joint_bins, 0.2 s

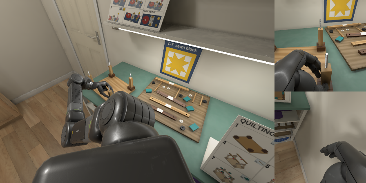R joints 119 101 -112 137 -105 82 -133, 277 -377 204, -25 4 -97, 95 -16 -26, 96, tips 15 -12 123, 21 106 124, 4 106 125, -13 107 122, -28 104 102. L joints -42 17 103 79 90 -91 -28, -78 637 83, 47 -34 -81, -64 -77 -6, 19, tips 15 -28 124, 24 -62 125, 6 -60 125, -10 -43 56, -22 -42 51. Torso joints 365. Base. Head 79 44. Camera 4 81 621, 14 71 -69, 98 -19 0

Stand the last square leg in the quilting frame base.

128 128 128 128 128 128 128 255 128 128 128 128 128 128 128 128 128 128 128 128 128 128 128 128 128 128 128 128 128 128 61 128 130 128 128 126 128 128 126 128 128 128 128 128 128 128 128 128 128 128 128 128
